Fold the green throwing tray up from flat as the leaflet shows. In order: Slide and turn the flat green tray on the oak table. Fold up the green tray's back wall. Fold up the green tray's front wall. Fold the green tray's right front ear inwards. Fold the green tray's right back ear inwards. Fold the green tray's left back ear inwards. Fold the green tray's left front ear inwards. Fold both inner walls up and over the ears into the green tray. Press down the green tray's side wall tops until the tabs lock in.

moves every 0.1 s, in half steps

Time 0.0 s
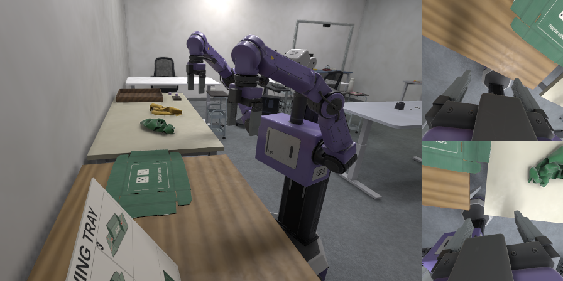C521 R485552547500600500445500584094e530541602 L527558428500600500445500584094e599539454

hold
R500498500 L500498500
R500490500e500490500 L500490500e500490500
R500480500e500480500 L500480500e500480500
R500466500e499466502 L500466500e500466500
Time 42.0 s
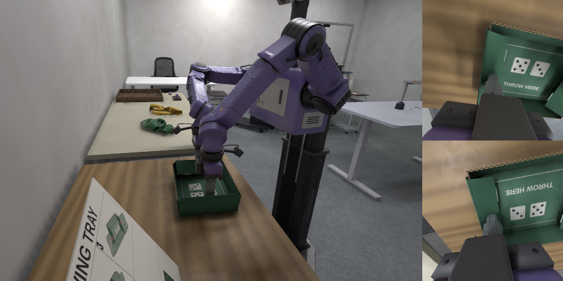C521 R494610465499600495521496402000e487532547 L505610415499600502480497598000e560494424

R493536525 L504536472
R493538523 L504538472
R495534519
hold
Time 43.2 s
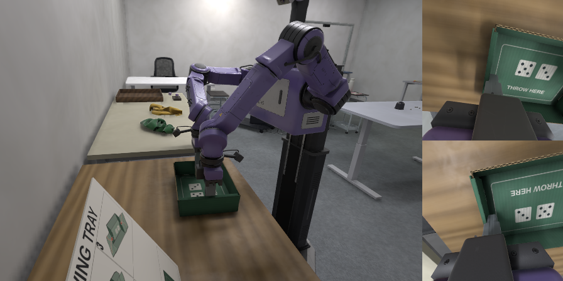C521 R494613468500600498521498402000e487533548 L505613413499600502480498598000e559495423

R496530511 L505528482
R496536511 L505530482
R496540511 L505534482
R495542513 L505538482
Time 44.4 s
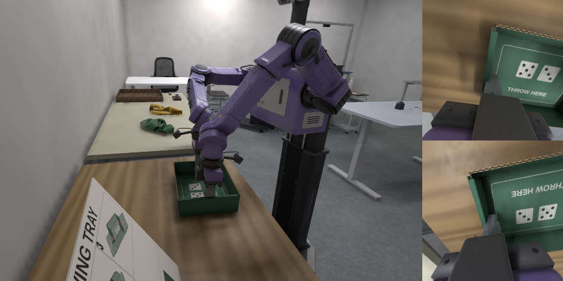C521 R494615468499600499520499402000e487534546 L505615413499600500480500598000e558497424

R501494485 L497494514
R503478475 L495478524
R502444477501500498500 L495444524500500500500
R502408488504500500500 L498408512496500500500
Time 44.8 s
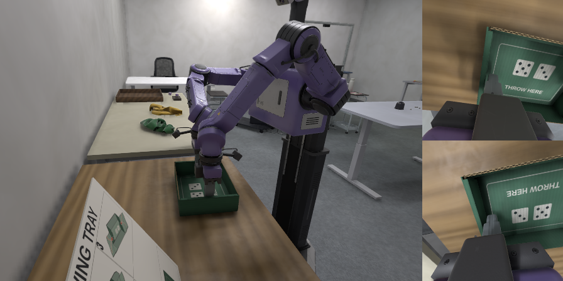C521 R494612465500600500520500402000e488532545 L505612415500600501479499598000e559494426

R500378504 L501378496494500500500
R499368521504500501540 L506366483496500499540
R492372538502500501540 L509372465498500499540
R489384551502500501540 L510384450501500498540
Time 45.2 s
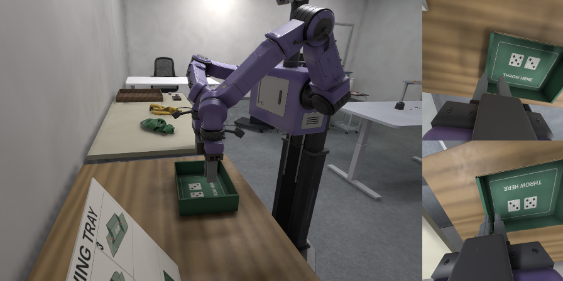C521 R494592467499600501520501402027e488521548 L505592414500600498480502598039e568483429

R488404560500500500540 L512404440500500500540
R490422560500500500540 L512422440500500500540e545486478
R491446552501500498527 L512446451500500500517e533494480
R492466538 L507466464e521500484
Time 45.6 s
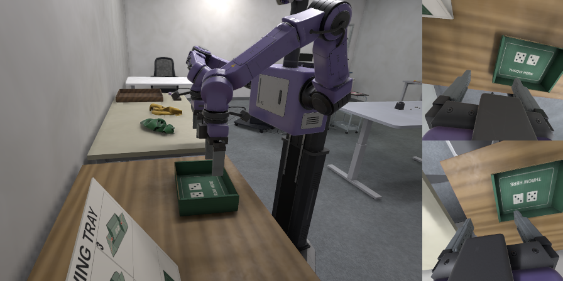C521 R492578476499600501520501402094e488513559 L507578405500600498480502598094e576480427

L504484478
R496494509502500501500
hold
hold
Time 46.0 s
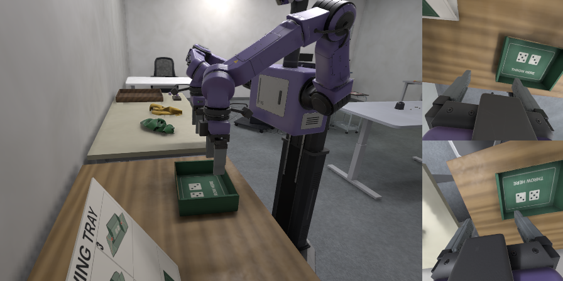C521 R491576479499600502520502402094e488512561 L507576402500600498480502598094e577480426

hold
hold
hold
hold
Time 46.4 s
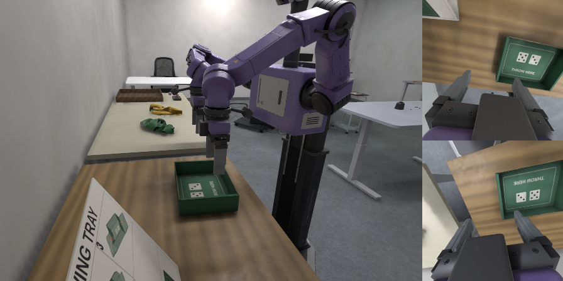C521 R491576479499600502520502402094e488511561 L507576402500600498480502598094e577480426

hold
hold
hold
hold
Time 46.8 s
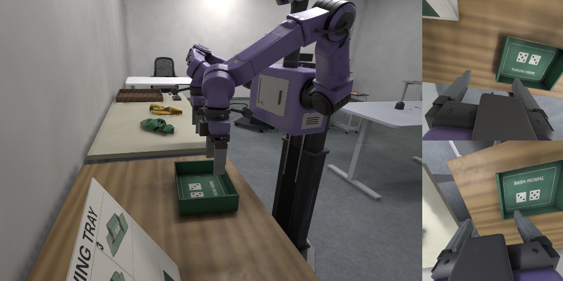C521 R491576479499600502520502402094e488511561 L507576402500600498480502598094e577480426

done
